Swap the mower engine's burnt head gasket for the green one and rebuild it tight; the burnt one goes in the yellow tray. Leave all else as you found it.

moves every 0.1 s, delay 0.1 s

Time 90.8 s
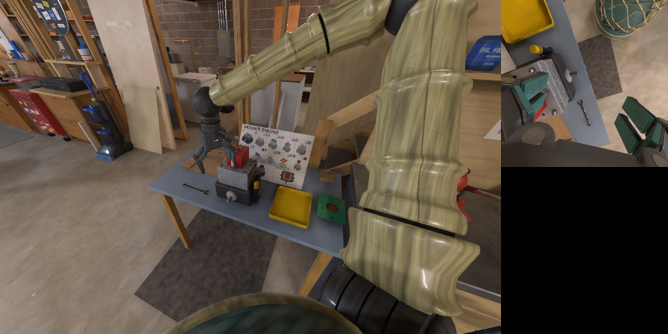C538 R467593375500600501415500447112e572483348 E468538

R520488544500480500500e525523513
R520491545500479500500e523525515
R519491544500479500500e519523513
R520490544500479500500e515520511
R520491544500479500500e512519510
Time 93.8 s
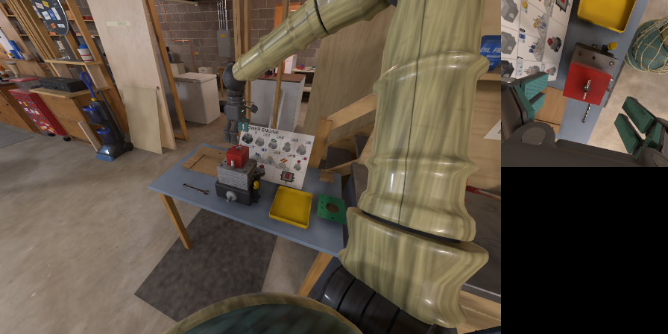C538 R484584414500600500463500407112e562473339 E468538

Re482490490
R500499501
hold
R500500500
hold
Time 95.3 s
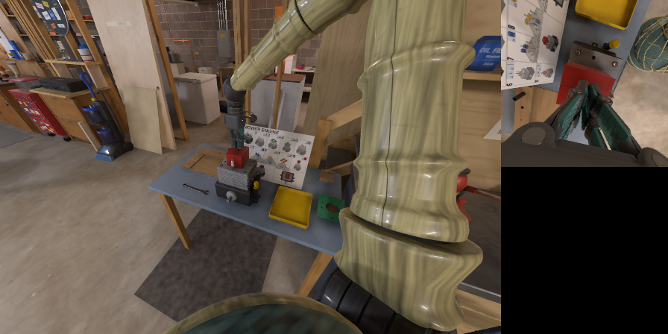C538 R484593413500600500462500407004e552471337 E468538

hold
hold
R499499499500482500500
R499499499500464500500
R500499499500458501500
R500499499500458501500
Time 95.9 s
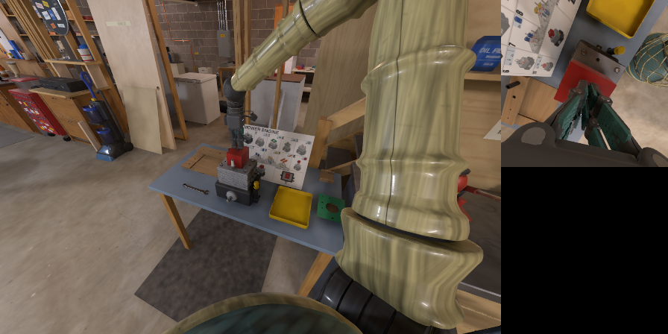C538 R484593413500600501487501401003e557473340 E468538

R499499499500458501500
R499499499500461501514
R499499499500475501500
Re510508505
hold
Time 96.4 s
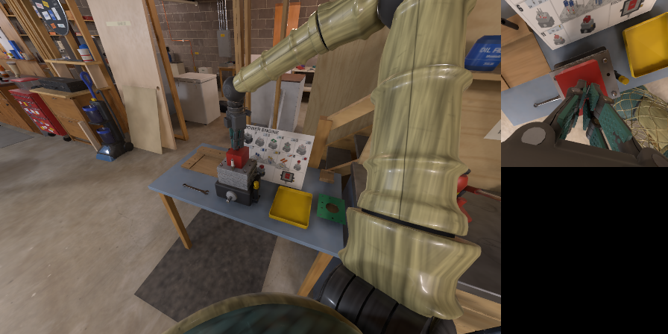C538 R484593413500600501554501416017e569481346 E468538

R500500499500504500534
R500500500500525500500
R499499499500547500500
R499498499500557500500
R499499499500559500500
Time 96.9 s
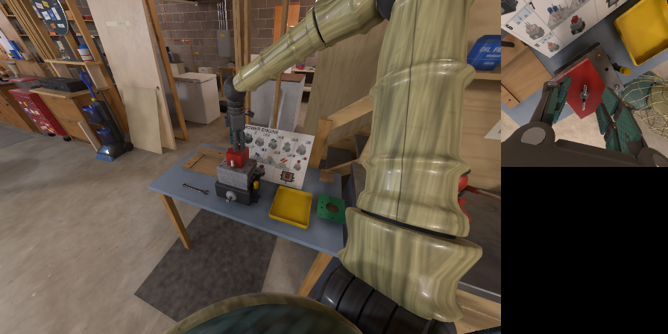C538 R484593413500600501520501402054e563477343 E468538

R500499500500559500500e459480479
R500499500500558500500
R500499500500558500500
R499499499500558500500
R499500500500558500500
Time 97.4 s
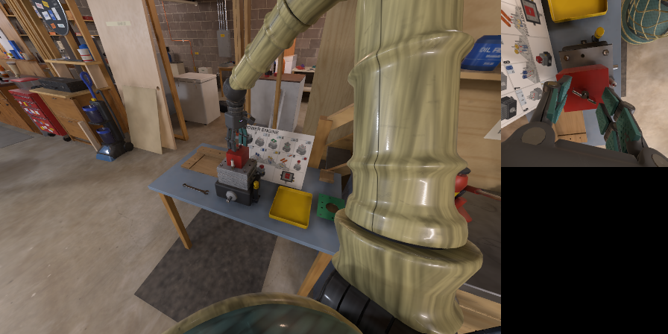C538 R484593413500600501420500439054e540466331 E468538

R500500500499558500500
R500499500499558500500
R500499500500558500478
R499499499500559499500e450504482
R499500499500554499460
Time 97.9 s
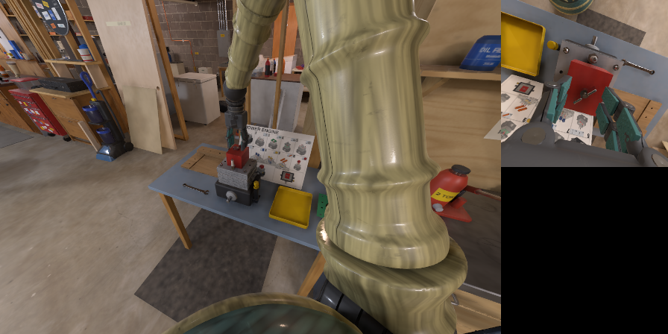C538 R484593413500600500406500535054e513464320 E468538

R500500500500533500464
R500500500500511500500
hold
R501499500500496500500
R501500500500475500500
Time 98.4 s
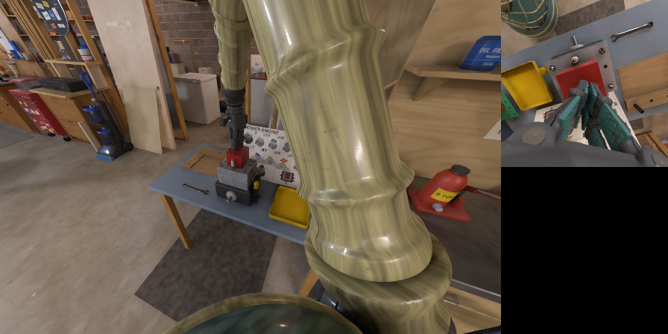C538 R484593413501600500446500584003e500466316 E468538

R501500500500452500500
R501500500500443500500
R500500501500441500500
R500500501500441500500
R500500501500441501500
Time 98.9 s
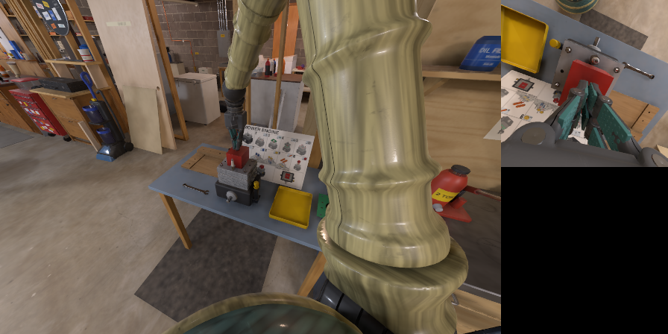C538 R484593413501600500402501518003e519464323 E468538

R500500501500441501500
R499501501500441501500
R499501500500441501500e553516525
R499501500500441501500
R499501500499440501500
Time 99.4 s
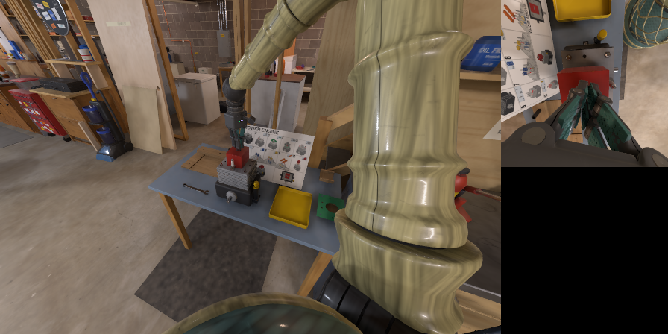C538 R484593413501600501441501419003e546468334 E468538

R498501500499440500500
R498501499500441500500
R498501499500445501514
R498501499499466501500e524519515
R499501498499488500500
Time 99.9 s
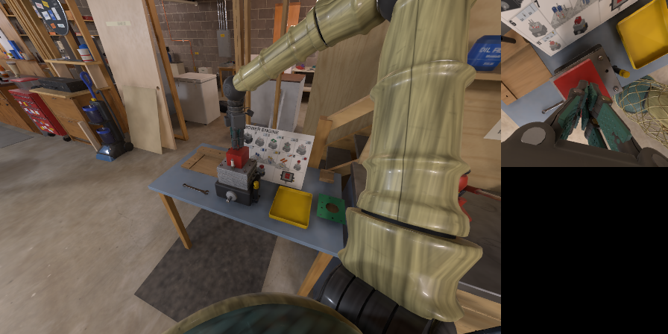C538 R484592413500600501545501411006e568480345 E468538

R499500499500498500500
R499499499500504500534
R500499499500525500500
R500500500500548500500
R499499499500557500500e465476479
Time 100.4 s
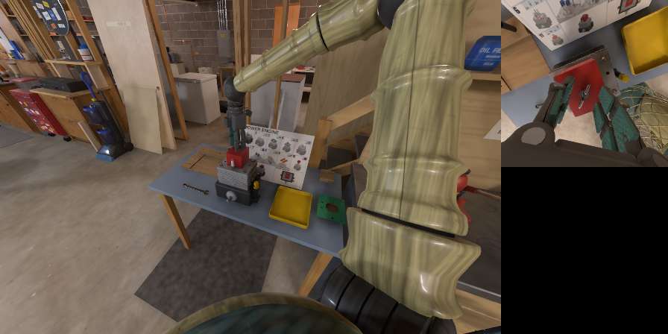C538 R484593413500600500540500408055e567480345 E468538

R498498499500558500500
R500499500500559500500
R500499500500559499500e456481478
R499499499500558499500
R499499500500558500500
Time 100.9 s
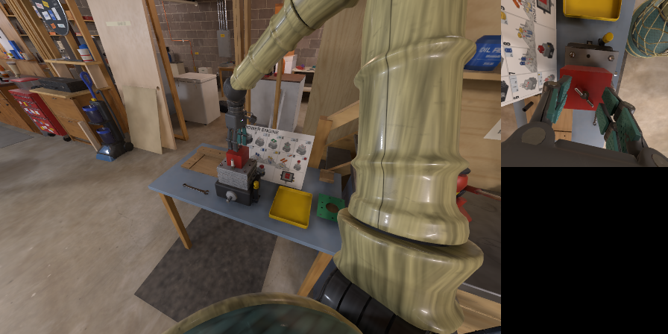C538 R484593413499600500445500417054e546468334 E468538

R500499500500559500500
R500500500500558500500
R499500500500558500500
R500499500500558500478
R500499499500558499500
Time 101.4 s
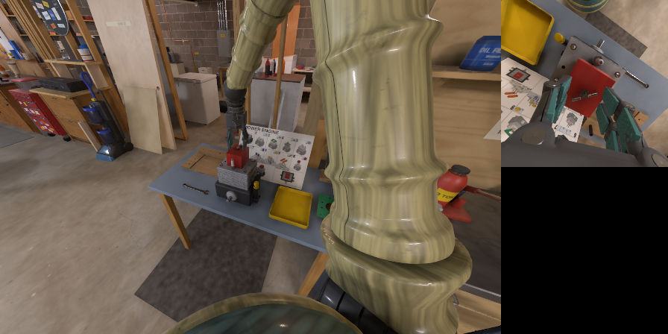C538 R484593413500600501401500514054e519464322 E468538

R500500499500554500460
R499500500500534500467
hold
hold
R500499500500495500500
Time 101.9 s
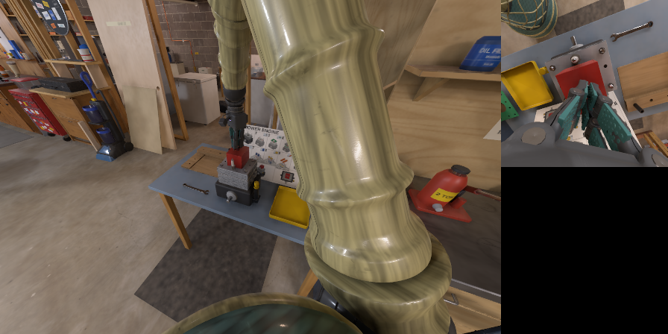C538 R484593413501600500446500584004e499466315 E468538

R500500500500475500500
R500500500500453500500e545493515
R501500500500442500500
R500500500500444500500
R500500500500465500500
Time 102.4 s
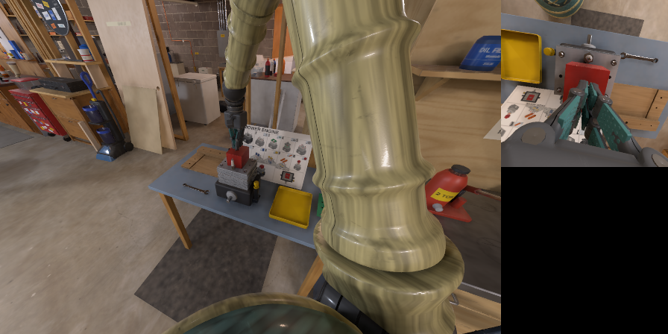C538 R484593413501600500413501550003e514464321 E468538

hold
R499500501500498501500
hold
hold
R500500501500475500500
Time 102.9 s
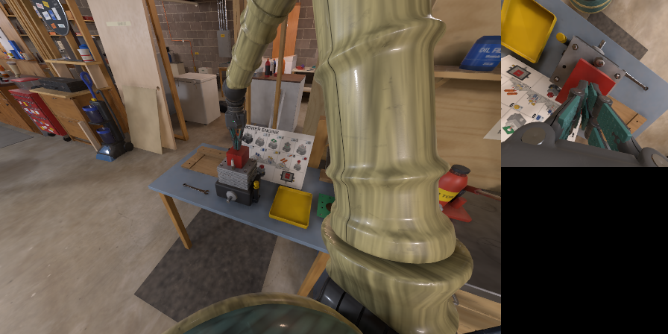C538 R484593413500600501400500510003e522464324 E468538

R500500501500450500500
R500500501500442501500
R499501500500441501500
R499501500500440500500
R499501500499441500500e551519526
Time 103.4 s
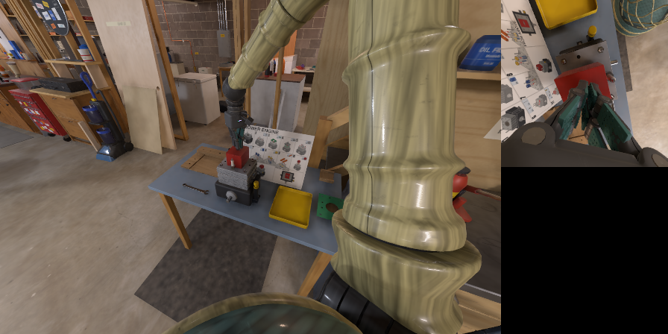C538 R484592413501600501425501434003e541466331 E468538

R499501500499441501500
R499501500499441501500
R499501499500441500500
R499501499500444500514
R499501499499465500500
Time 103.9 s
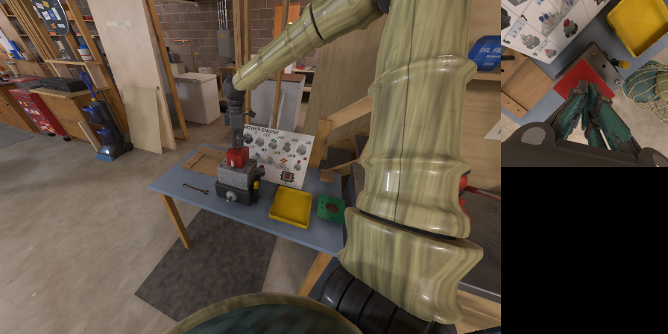C538 R484592413500600501526501403003e565478344 E468538

hold
R498499499500498501500
R499499499500504501534
R500500499500525500500
R500500500500547500500e473480484
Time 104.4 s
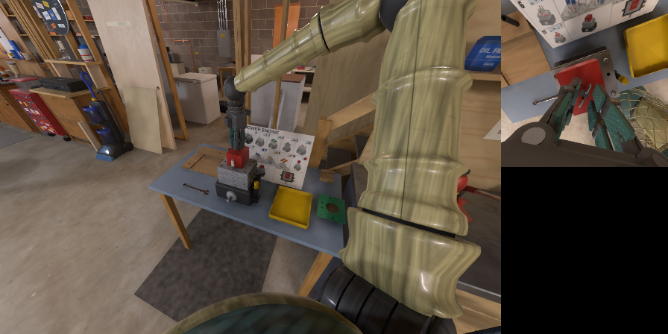C538 R484593413499600500552500415032e570482347 E468538

R498498499500557499500
R499498499500559499500
R500499500500558500500e459479478
R500500500500558500500
R500499500500559500500
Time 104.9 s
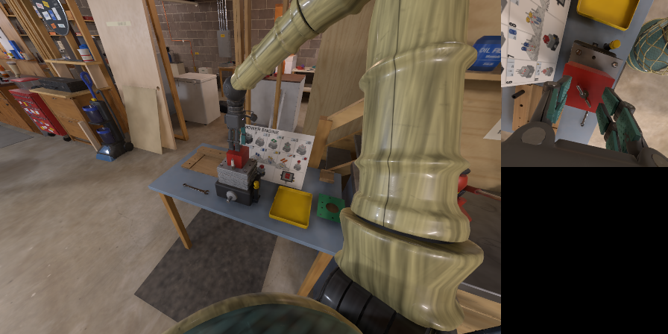C538 R484593413500600500455500411054e551470336 E468538

R499498500500558499500e454487479
R499499499500558499500
R500500500500559500500
R500500500500558500500
R499499500500558500478
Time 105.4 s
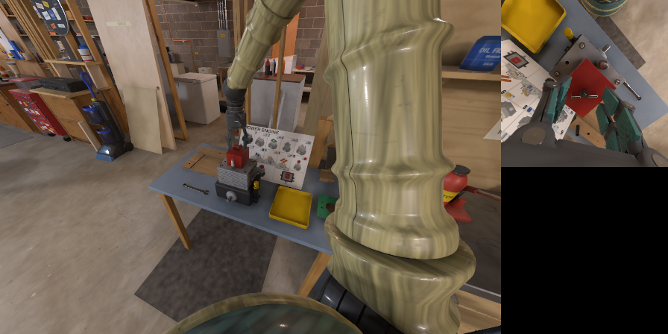C538 R484593413500600500400500491054e525464325 E468538

R499499499500558500500
R500500499500554500460
R500500500500533500464
R500499500500511500500
hold
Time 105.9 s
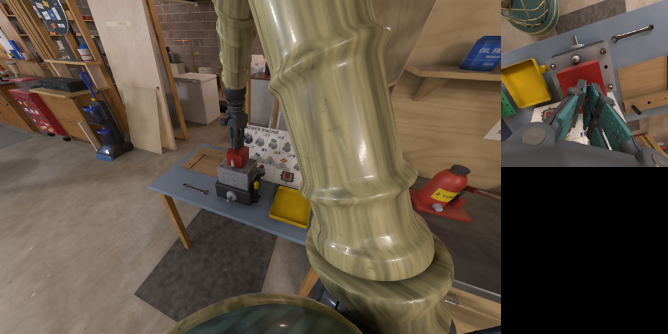C538 R484593413500600500445500583004e501466316 E468538

R500500500500495500500
R500500500500475499500
R500500500500453499500e543494515
R500500500500442500500
R500500500500440501500
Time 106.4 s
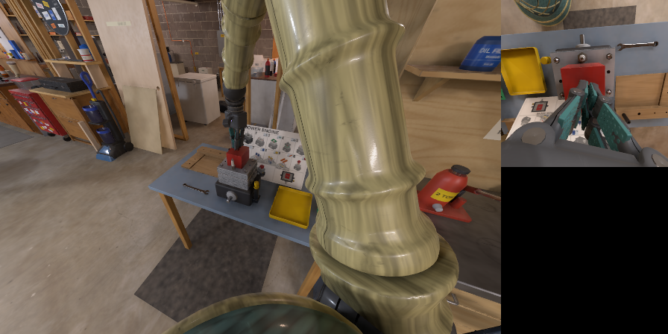C538 R484593413501600500420501560003e509464319 E468538

R500500500500440501500
R500500500500441501500
R500501500500441501500
R499501500500441501500
R499501500500441501500
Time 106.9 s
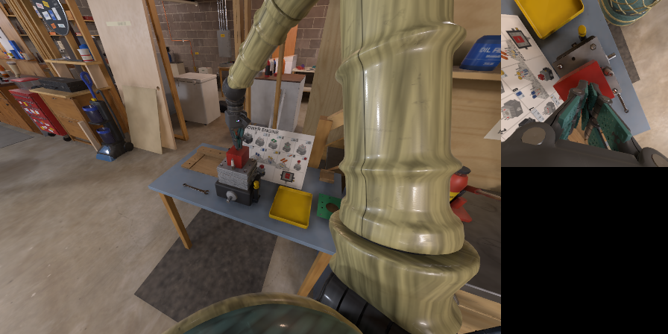C538 R484592413501600501412501453003e537465329 E468538

R499501500499441501500
R499501500499441500500
R499501500500441500500
R499501499500441500500e542528525
R499501499499445500514
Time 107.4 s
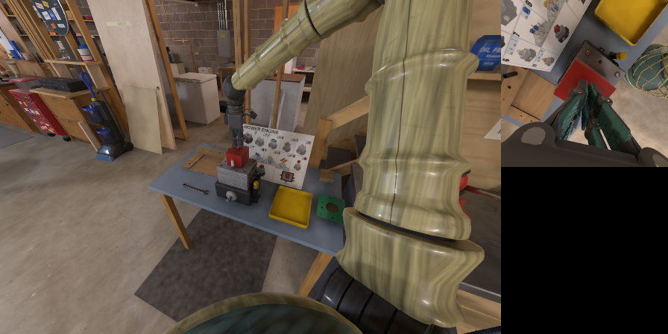C538 R484592413500600501505501400003e561475341 E468538

R499501499499466501500
hold
R499499499500498500500
R499499499500504500534
R500500500500525500500
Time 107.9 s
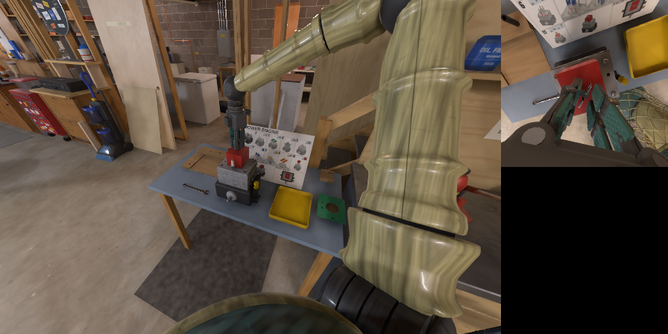C538 R484592413500600500555500416020e571483348 E468538

R500500500500547500500
R498498498500557500500
R498498498500559499500
R500499500500559499500e458479478
R500500501500559500500
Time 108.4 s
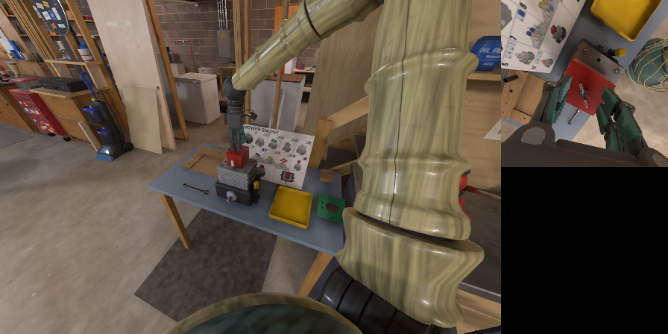C538 R484592413500600500476500403054e556472339 E468538

R500500500500558500500
R500499499500558500500
R499499499500558500500
R499499500500558500500
R500499500500558499500
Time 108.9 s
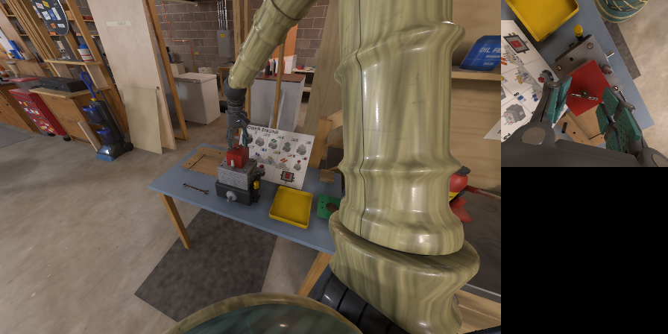C538 R484592413500600501402500480054e531464327 E468538

R500499500500558499478e451500482
R499499499500558500500
R500500500500554500460
R500500500500533500460
R499500500500511500500
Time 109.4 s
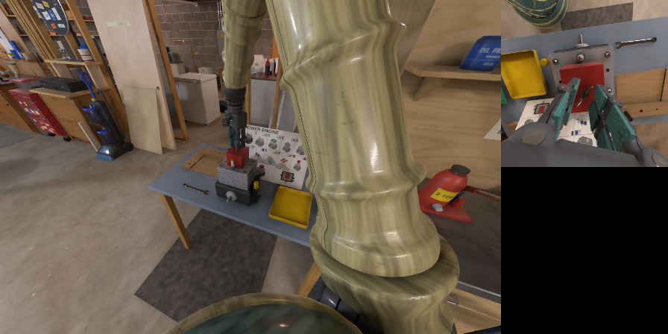C538 R484593413501600500437500578015e504465317 E468538

hold
hold
hold
R500500500500475500500
R500500500500450500500
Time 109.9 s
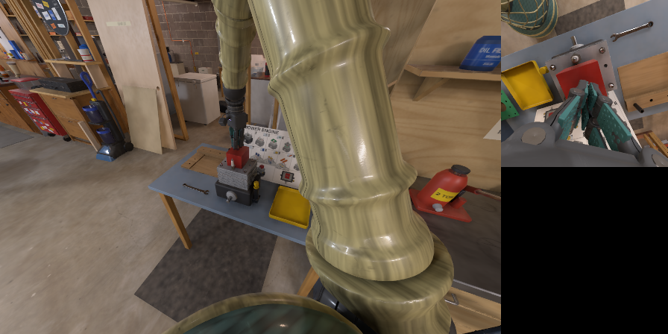C538 R484593413501600500446500584003e501466316 E468538

R500500500500441500500
R500500500500441501500
R500501500500441501500
R500501500500441501500
R500501500500441501500
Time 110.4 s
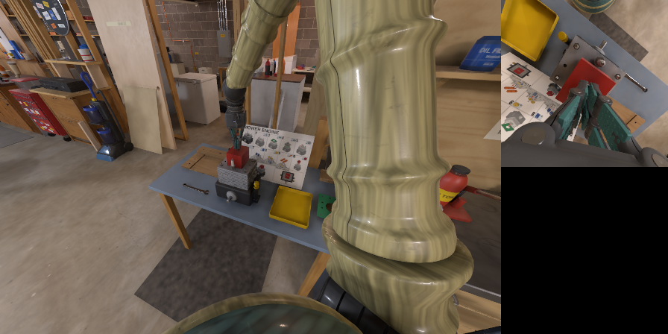C538 R484592413501600501400501496003e526464325 E468538

R499501500500441500500e554513525
R499501500499441500500
R500501500499441501500
R500501500499441501500
R500502500499441500500
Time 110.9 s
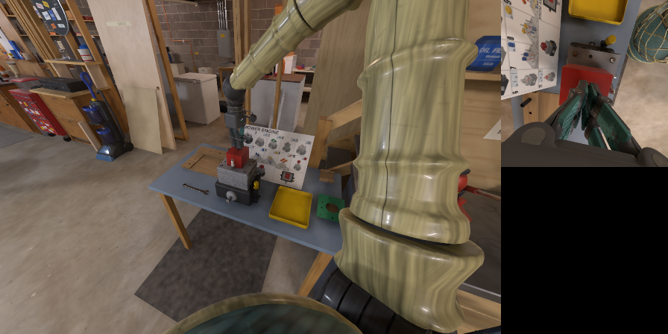C538 R484592413500600501461501408003e553471337 E468538

R500502499500441500500
R500502499500445500514
R500502500499466500500
hold
R499499499500498500500
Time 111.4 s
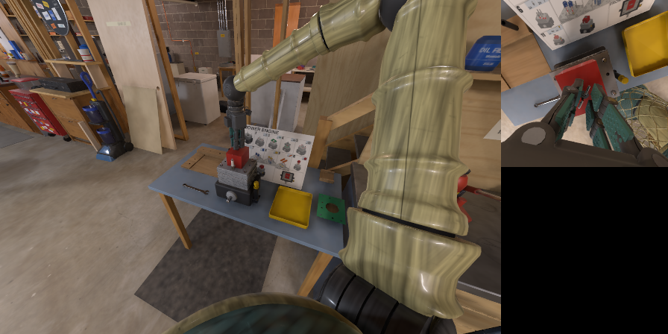C538 R484593413500600500553500415020e570482347 E468538

R499499498500504500534
R500499499500525500500e489490492
R500500500500547500500
R498499499500557500500
R498498499500559500500
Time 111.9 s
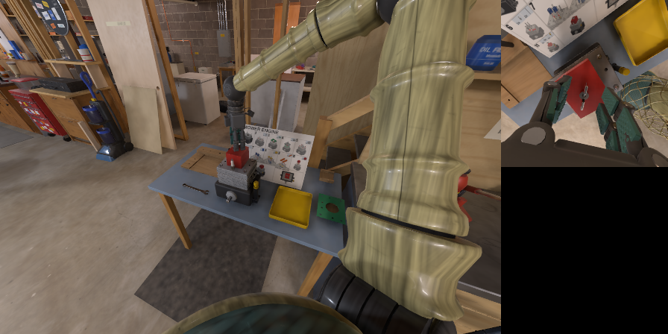C538 R484593413500600500521500402054e565478344 E468538

R500498499500559500500e459478478
R500499500500559500500
R500500500500558499500
R499499500500558499500e453488478
R499499500500558500500
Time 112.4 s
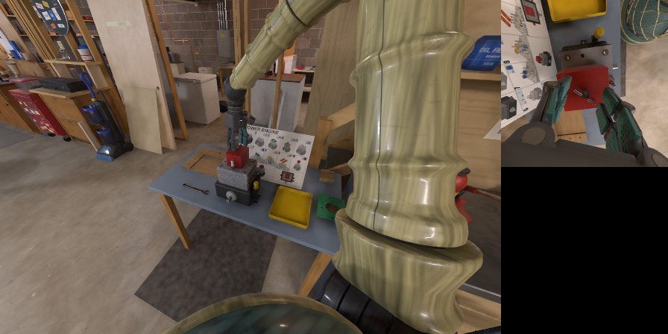C538 R484593413500600500421500439054e541467332 E468538

R500499500500558500500
R500499500500558500500
R499499499500558500478
R500500499500558499500
R500500500500554500460
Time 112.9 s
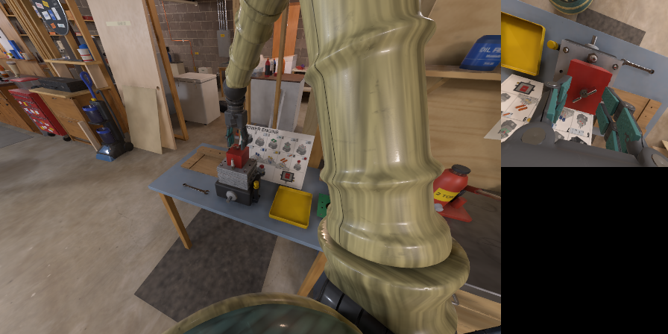C538 R484592413500600501411500545054e515464320 E468538

R499500500500534500460
hold
hold
R499499500500495500500
R499499500500474500500e525495509
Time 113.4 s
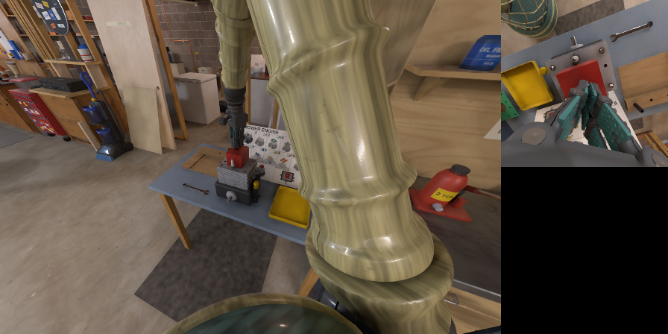C538 R484592413500600500446500584003e501466316 E468538

R500500500500452500500
R500500500500443500500
R500500500500441500500
R500500500500440501500
R500500500500441501500e557505523
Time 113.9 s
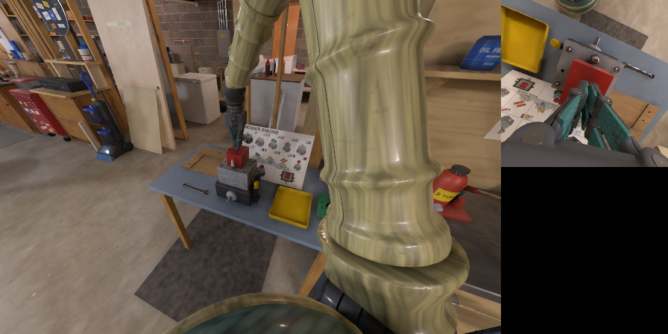C538 R484592413501600500402501518003e520464323 E468538

R500500500500441501500
R499500500500441501500
R499500500500441501500
R499501500499442501500
R500501500499442501500
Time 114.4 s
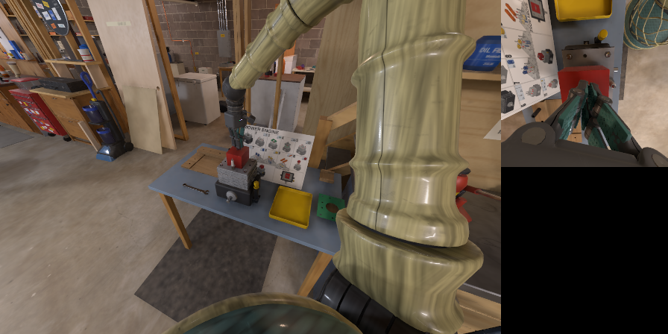C538 R484592413501600501442501419003e548469335 E468538

R500501500500441500500
R500501499500441500500e541527523
R500501499499446500514
R500501500499467500500
R499501499500489501500
